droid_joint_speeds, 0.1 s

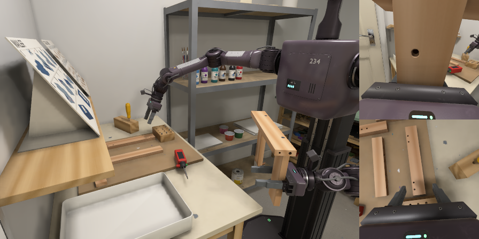R joints 95 65 -121 56 -43 17 91, 597 -589 141, 42 0 -91, 0 -100 0, 70. L joints 39 64 -112 120 62 -1 -137, 429 126 176, 86 -51 -2, -51 -86 0, 59. Torso joints 786. Base. Camera 861 525 574, -36 -86 -36, -92 39 -1

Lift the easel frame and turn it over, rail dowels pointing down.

[-0.05, -0.08, -0.01, -0.11, 0.02, 0.05, 0.01, 0.36, 0.02, -0.02, 0.02, -0.04, -0.03, -0.03, 0.04, 0.55, 0.000, 0.039, -0.016, 0.04]
